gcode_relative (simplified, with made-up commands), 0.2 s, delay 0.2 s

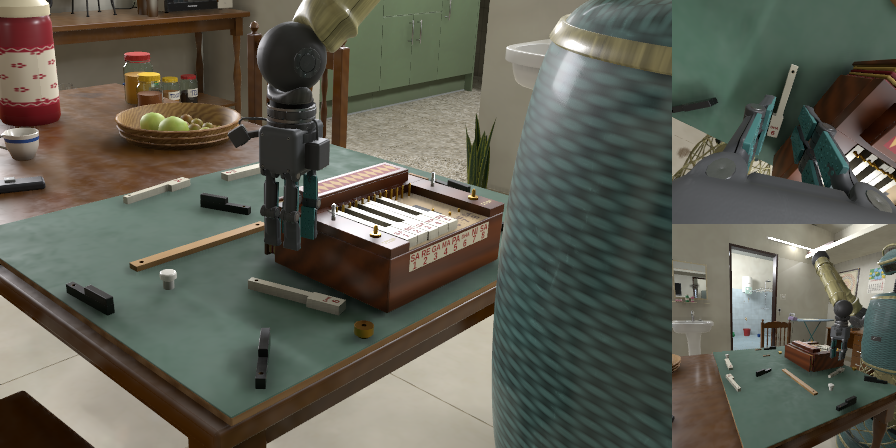R 547 15 117, 0 -1 -100, 30 -95 1, 34. Base. Camera -169 682 508, 64 -68 -36, -72 -70 3

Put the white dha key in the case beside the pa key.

G91 G1 X0.0 Y-0.1 Z-3.6
